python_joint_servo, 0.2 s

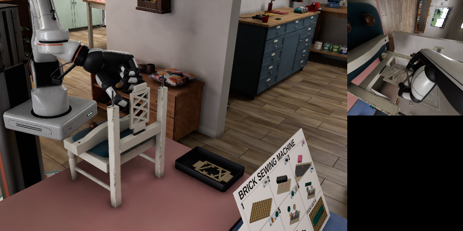R joints 47 0 112 -91 -71 26, 589 -273 1065, 78 -32 -54, 34 94 -7, 37, tips 23 31 164, 20 115 164, 9 64 89, -14 61 79, -31 60 72. Torso joints 410. Base. Camera 955 -1099 1460, -26 86 -44, 95 31 5
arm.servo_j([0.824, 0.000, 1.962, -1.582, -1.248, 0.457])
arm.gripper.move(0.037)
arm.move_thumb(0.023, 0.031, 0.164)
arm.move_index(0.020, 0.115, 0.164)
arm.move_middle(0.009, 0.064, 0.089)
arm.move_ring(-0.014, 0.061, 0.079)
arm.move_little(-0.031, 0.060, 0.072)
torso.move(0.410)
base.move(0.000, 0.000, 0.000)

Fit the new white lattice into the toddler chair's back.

arm.servo_j([0.827, 0.000, 1.978, -1.561, -1.245, 0.448])
arm.gripper.move(0.022)
arm.move_thumb(0.021, 0.056, 0.149)
arm.move_index(0.028, 0.070, 0.145)
